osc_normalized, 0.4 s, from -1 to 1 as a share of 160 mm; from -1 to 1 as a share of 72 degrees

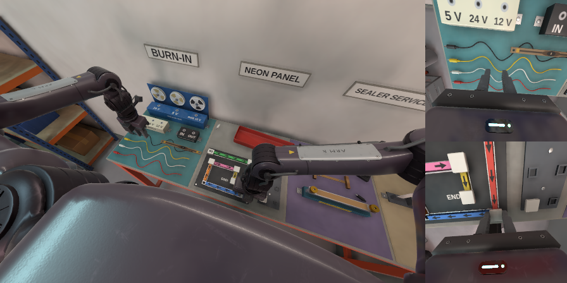R 292 -50 861, 0 0 -100, 3 -100 0, 27. L 375 479 923, 0 0 -100, 3 -100 0, 26. Base. Camera 120 27 1476, 51 19 -84, 35 -94 0

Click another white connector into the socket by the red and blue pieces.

[-0.005, 0.000, -0.033, 0.000, 0.000, 0.000, 0.70, 0.000, 0.000, 0.000, 0.000, 0.000, 0.000, 0.53, 0.000, 0.000, 0.000]
